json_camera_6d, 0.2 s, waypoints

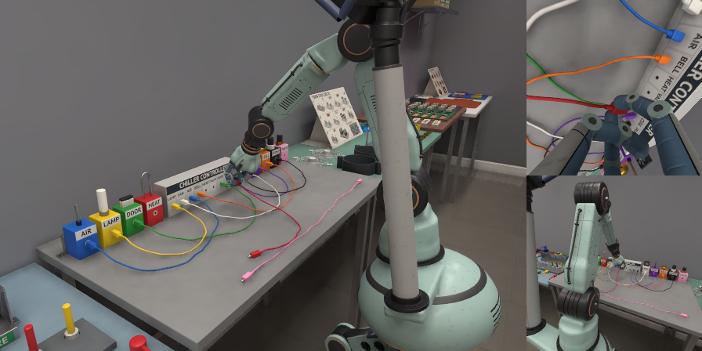R -85 24 1256, -31 69 65, -56 -69 46, 19, tips 0 28 100, 11 1 143, -12 2 144. Base. Camera 1354, 1 -94 -34
{"arm": {"position": [-0.085, 0.024, 1.256], "rotation": [-0.768, 0.220, -0.602, -0.558, -0.690, 0.461], "gripper": 0.019, "thumb": [0.000, 0.028, 0.100], "index": [0.011, 0.001, 0.143], "middle": [-0.012, 0.002, 0.144]}, "base": [0.000, 0.000, 0.000]}

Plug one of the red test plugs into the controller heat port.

{"arm": {"position": [-0.130, 0.033, 1.251], "rotation": [-0.654, 0.251, -0.713, -0.653, -0.664, 0.365], "gripper": 0.015, "thumb": [0.000, 0.028, 0.100], "index": [-0.009, 0.000, 0.132], "middle": [0.009, 0.000, 0.132]}, "base": [0.000, 0.000, 0.000]}
